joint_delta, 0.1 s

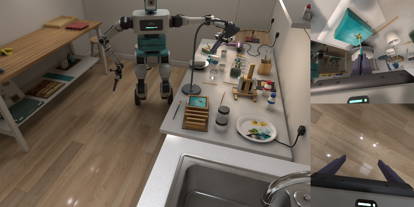R joints -27 53 -52 93 -4 -54 -20, 49 -427 345, 0 -34 -94, -100 0 0, 128. L joints 105 107 -99 84 -46 86 100, 356 512 860, 41 -64 -65, 84 54 0, 6. Torso joints 203. Base. Camera 2127 1 1651, -80 0 -60, 2 100 -2

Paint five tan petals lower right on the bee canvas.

L499500507506499500509494 B500500500
